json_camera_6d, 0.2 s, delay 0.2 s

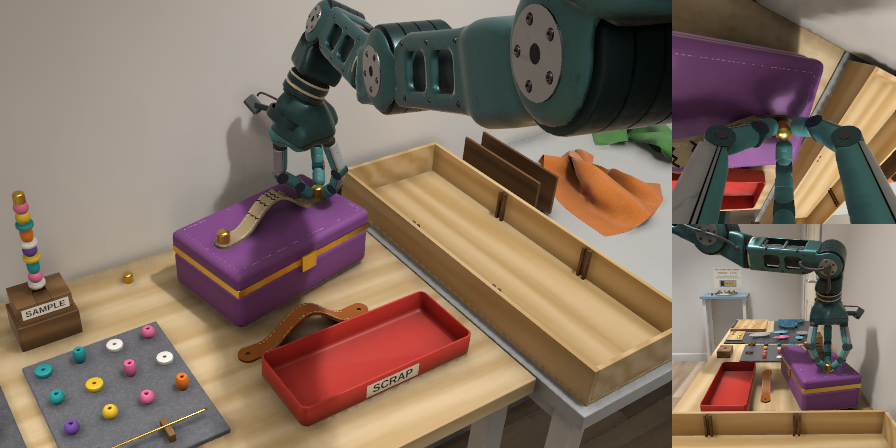R -28 -58 1227, 16 74 65, 90 -38 22, 17, tips 0 -16 153, 15 8 152, -15 9 152. Base. Camera 754, 3 -83 -56
{"arm": {"position": [-0.028, -0.058, 1.227], "rotation": [-0.410, -0.552, 0.726, 0.899, -0.381, 0.218], "gripper": 0.017, "thumb": [0.000, -0.016, 0.153], "index": [0.015, 0.008, 0.152], "middle": [-0.015, 0.009, 0.152]}, "base": [0.000, 0.000, 0.000]}

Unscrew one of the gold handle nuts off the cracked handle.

{"arm": {"position": [-0.028, -0.057, 1.227], "rotation": [-0.682, -0.465, 0.565, 0.722, -0.554, 0.415], "gripper": 0.000, "thumb": [0.000, 0.002, 0.142], "index": [-0.008, -0.004, 0.137], "middle": [0.007, -0.004, 0.138]}, "base": [0.000, 0.000, 0.000]}
